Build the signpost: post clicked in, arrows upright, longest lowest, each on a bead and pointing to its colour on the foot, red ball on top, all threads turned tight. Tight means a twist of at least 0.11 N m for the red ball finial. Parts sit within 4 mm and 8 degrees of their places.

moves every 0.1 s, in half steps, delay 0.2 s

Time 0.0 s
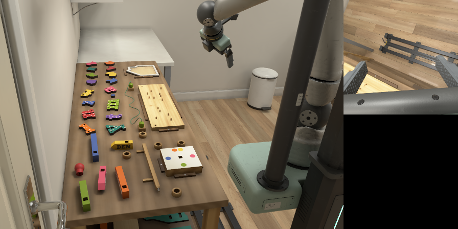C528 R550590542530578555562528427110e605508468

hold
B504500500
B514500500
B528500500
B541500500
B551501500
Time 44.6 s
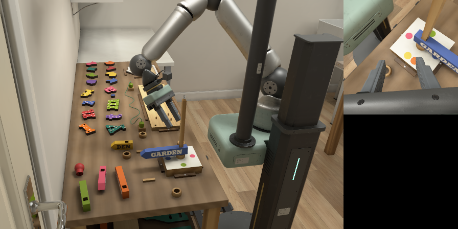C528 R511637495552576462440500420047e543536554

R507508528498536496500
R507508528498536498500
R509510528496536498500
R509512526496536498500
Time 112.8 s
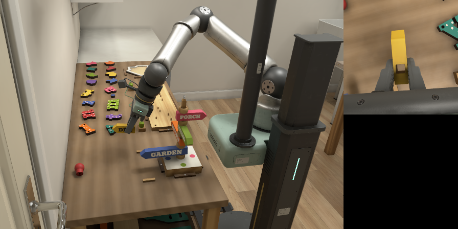C528 R469641494458591500502501600019e534558569

R524438491502538500500e510454465
R525440489500538500500
R529442489500538500500
R531444488500538498500
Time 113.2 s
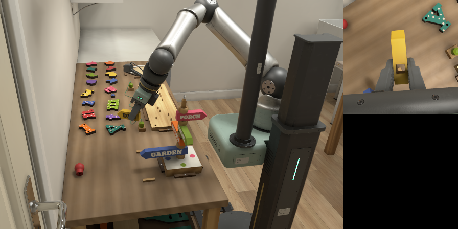C528 R474627492460591512531501595019e537547561

R533444486500536498500
R535446484502536500500e514466463
R537448484502538500500e512468463
R539450484500538500500e516466463
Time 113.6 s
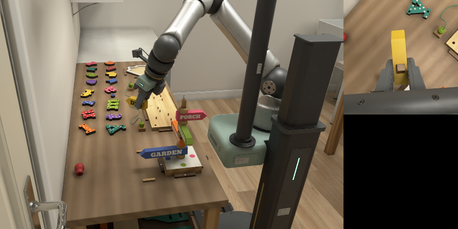C528 R483613488466591524559500581019e541538553

R543454484500538500500e518466463
R545456482500538500500e520470463
R547458480500538498500e520472463
R549462480500538498500e520472463
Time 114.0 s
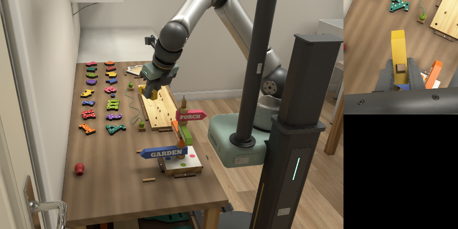C528 R492603485475591533580501560019e545531545

R553468479502536500500e520474465
R555472477502536500500
R559478475500532500500
R561486475500524500500
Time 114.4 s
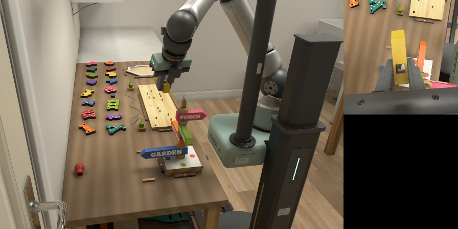C528 R502596481484591539593500538019e550525537

R549500480500514498500
R533512486500506498500
R516510493
hold
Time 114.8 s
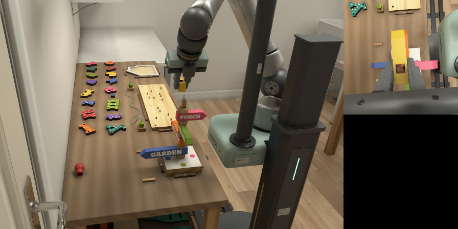C528 R514594476490591541597500523019e554521533

hold
hold
R500514502
R500528504e488508505
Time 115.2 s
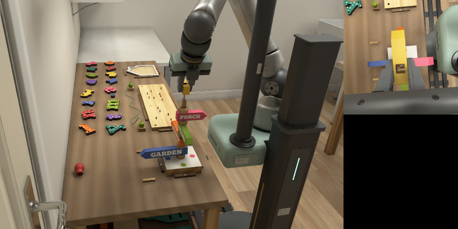C528 R515595475491591541597500523019e554521533

R500532502e484510503
R500532500
R500532500
R500532500
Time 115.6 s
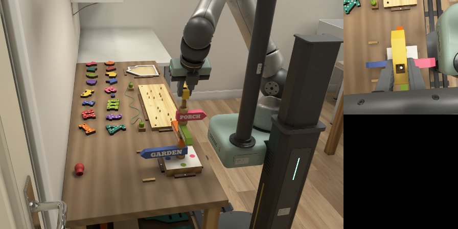C528 R515601475491591541597500523019e551523533

R500528500
R500522500
hold
R500502500
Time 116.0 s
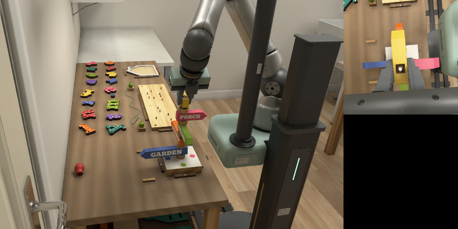C528 R515607475491591541597500523019e549524532

hold
hold
R500500500500500500517
hold
hold
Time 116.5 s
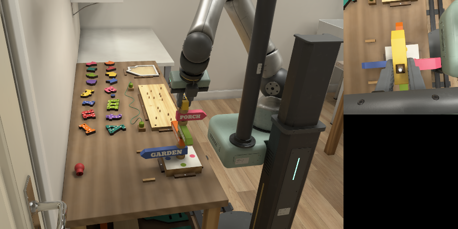C528 R515608475491591541597500523021e548524532

hold
R500488496
R499468488
R493444480e508494492
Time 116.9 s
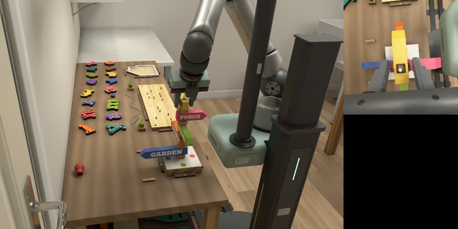C528 R515607475491591541597500523036e549524532

R481426473498500500500e503496488
R461426472494498500500e495500488
R439436475490496500500e484508495
R417456482484494501509e470520505
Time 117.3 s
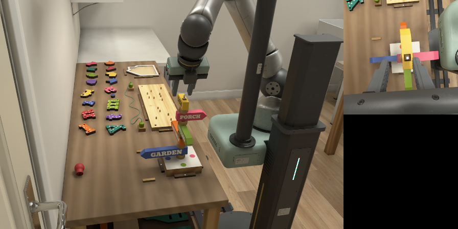C528 R511593470490592539597501523036e549523530

R403482487476492501500e461530518
R398504493474490501500e455538526
R400522497474488503500e453546530
R402536499472488501500
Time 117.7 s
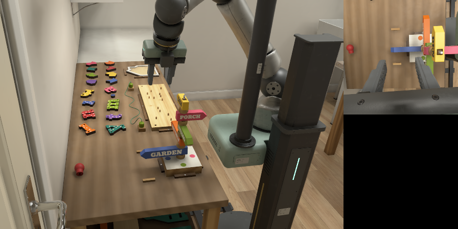C528 R491587467488597523596505528045e541529532

R406544503472488501500
R410552502472488501500
R416558500472486499500
R420564502474486499500e452574532
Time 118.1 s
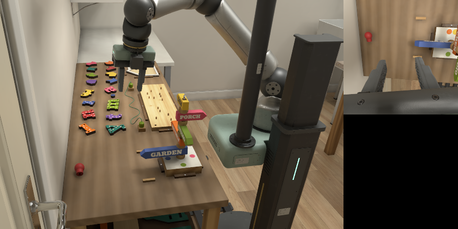C528 R470596467487599501593512535045e531541539

R424568504474488499500
R428572502474488497500
R432574501474486497500
R436576501474484497500
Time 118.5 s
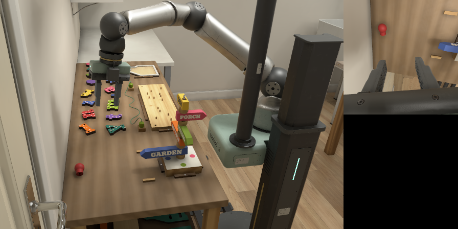C528 R453611467490598481589517542045e520558545

R442578501474486497500e465594514
R448582499474486497500
R452584498476486497500
R462580498482488497500
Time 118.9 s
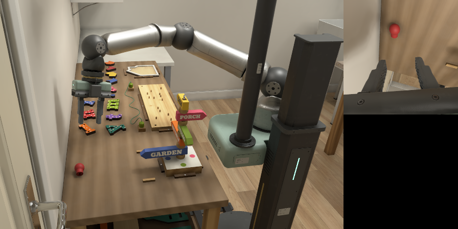C528 R440629467496592461585524548045e513578547

R472572497488492499500
R482560499494496498500
R492546496498500500500e494534494
R496530496
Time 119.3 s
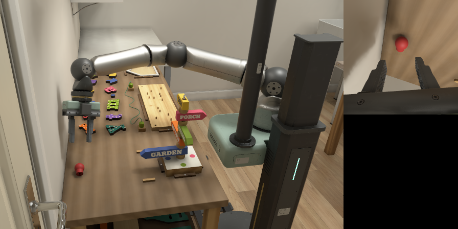C528 R433645467501587451582527551045e509592544

hold
R500502500500500500500
hold
hold
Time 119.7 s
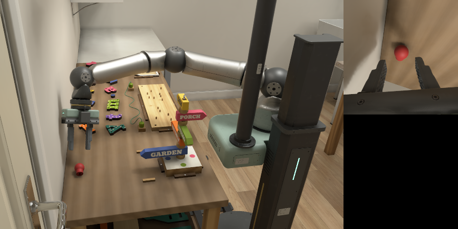C528 R433649466501587451582528550045e508595544

R502514490500502500500
R503530478500504500500
R503542470500504498500
R501544472498506500500
R501542478
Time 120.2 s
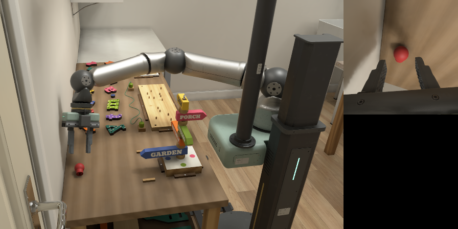C528 R433653463500587451583527549045e508597542

R503532484500502500500
R501522488
R500516492
R500508496
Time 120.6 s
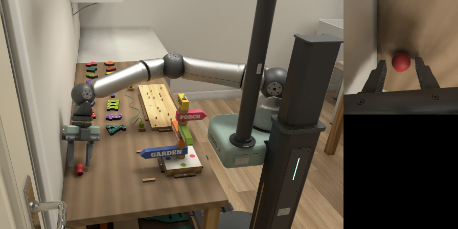C528 R433661458499587451584527547045e507601540

hold
R500508498500500500460
R500508498500500500460
R500508498500500502460
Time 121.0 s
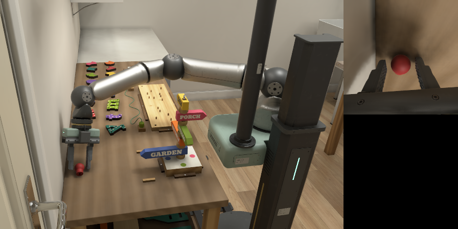C528 R433662458499587451584527547045e507601539

R500504498500500502490
R502490498498500500490
R502466498498500500490e502486506
R506434502502500500500e504470508
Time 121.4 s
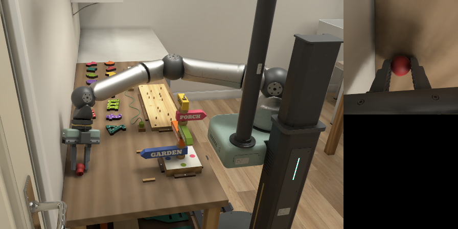C528 R433662458499587451584527547030e507600540

R516412503506500500500
R524404505514500503500
R530406509524502505500
R537408510532502504500
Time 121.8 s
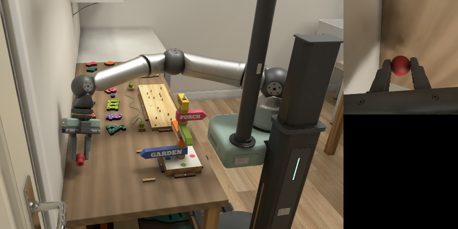C528 R436647458498589454584526547030e508589542

R541414510536500506500e519410475
R545418510536500508500e523416477
R549422512536500508500
R555424513536498508500
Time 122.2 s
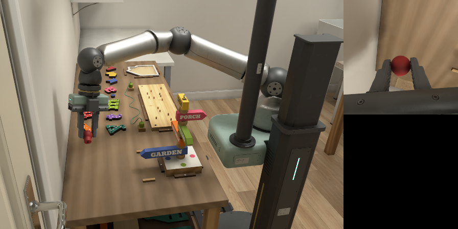C528 R444627461493597477583519552030e513568538

R557428513536496508500
R561430515536496508500
R565434515536496508500e539436476
R567438515535496510500e541442478
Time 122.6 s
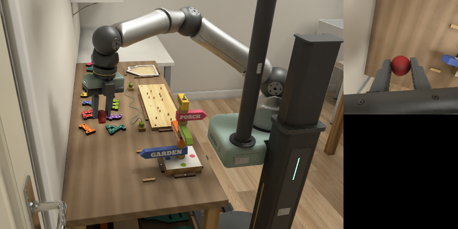C528 R457611463486599504581509557030e522550532

R569444515535496510500e545442478
R573446514535494510500e549442478
R575450516535492512500e551444479
R577456518535492512500
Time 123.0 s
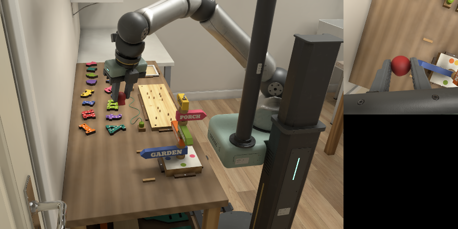C528 R472597467477593529579500561030e532537527

R579460516535492510500e567440473
R581464516535492510500e580438466
R585468516533490512500e583444470
R583478518527492511500e591448471
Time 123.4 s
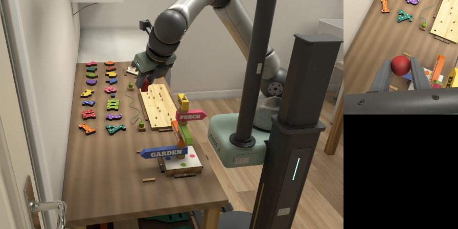C528 R489588471466580550575491565030e547524522

R579488516518494507500e589456478
R565498511510496504500e558476491
R545510510506500502500e514494507
R526512507e491504512
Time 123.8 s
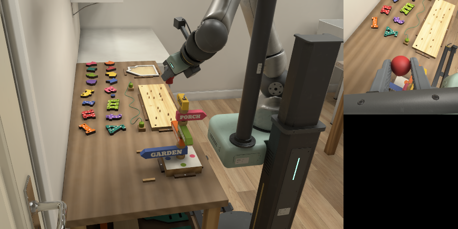C528 R507583474457566561572484567030e564515518

hold
hold
R500500500
hold
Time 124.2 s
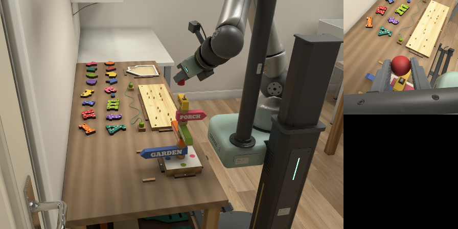C528 R512585475457565563573484567030e563515519

hold
R508512498
R516522497500498500500
R514524499502498500500
R510522500
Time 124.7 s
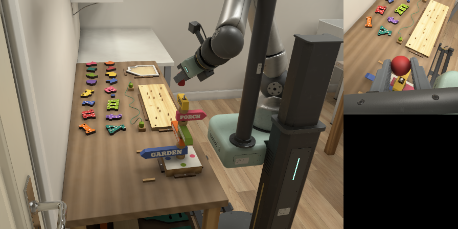C528 R513587475457565563572483567030e563515519

R504520498
R502518500
R500514500
R500510500
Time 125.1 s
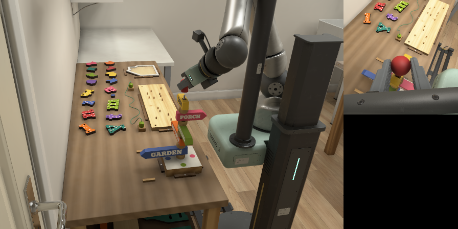C528 R515592475457565563572483567030e561516517

hold
hold
hold
R500500500
